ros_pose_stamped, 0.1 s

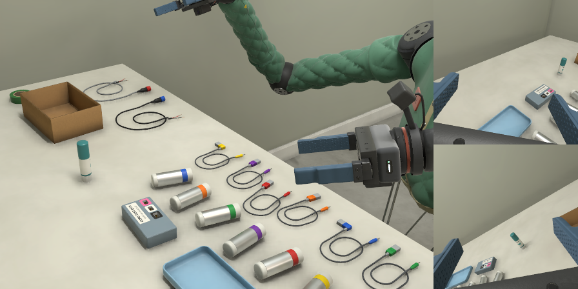R 776 -169 305, 64 77 -7, 68 -61 -40, 110. L 518 533 276, 97 -12 -22, -16 -97 -18, 110. Camera 632 1162 651, 2 -87 -49, -100 -3 2
right_pose: {position: {x: 0.7762, y: -0.1691, z: 0.3053}, orientation: {x: -0.713, y: -0.167, z: -0.545, w: 0.410}}
right_gripper: {position: 0.1100}
left_pose: {position: {x: 0.5183, y: 0.5331, z: 0.2764}, orientation: {x: -0.772, y: 0.119, z: -0.624, w: 0.020}}
left_gripper: {position: 0.1100}

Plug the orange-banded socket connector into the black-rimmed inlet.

right_pose: {position: {x: 0.7762, y: -0.1693, z: 0.3049}, orientation: {x: -0.713, y: -0.167, z: -0.545, w: 0.410}}
right_gripper: {position: 0.0700}
left_pose: {position: {x: 0.5182, y: 0.5328, z: 0.2766}, orientation: {x: -0.772, y: 0.119, z: -0.624, w: 0.020}}
